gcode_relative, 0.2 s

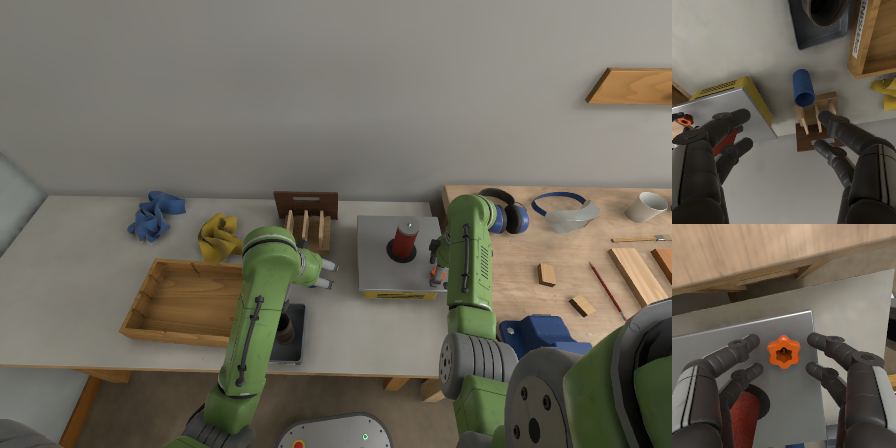R 467 -341 31, -1 0 -100, -95 32 1, 50, tips 19 -33 146, 18 33 146, -18 33 146, -18 -33 146. L 446 5 167, 39 -20 -90, 46 89 0, 72, tips 19 44 146, 18 -44 146, -18 -44 146, -18 44 146. Base. Camera 106 -11 787, 59 -7 -80, -13 -99 0

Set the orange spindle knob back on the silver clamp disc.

T1 G91 G1 X0.2 Y0.1 Z-4.3 A0.0 B0.0 C0.0 S46.5
T1 M100 (thumb) 0.0 -2.8 0.5
T1 M100 (index) 0.0 3.6 0.6
T1 M100 (middle) 0.0 3.5 0.6
T1 M100 (ring) 0.0 -3.5 0.6
T2 G91 G1 X0.0 Y0.0 Z0.0 A0.0 B0.0 C0.0 S72.1
